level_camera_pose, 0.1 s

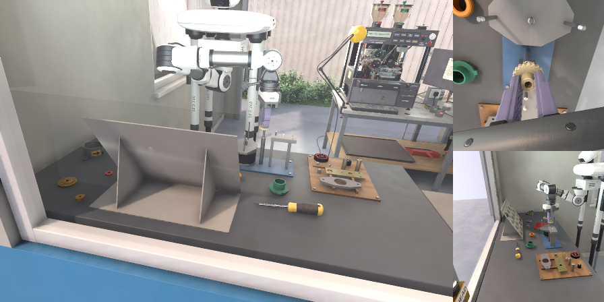R 158 339 970, 0 100 0, -9 0 100, 17. Base. Camera 517, 2 43 90, 100 -4 0
R539585492500600500491500600017 B500500500

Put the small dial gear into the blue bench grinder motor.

R539586492500600500491500600000
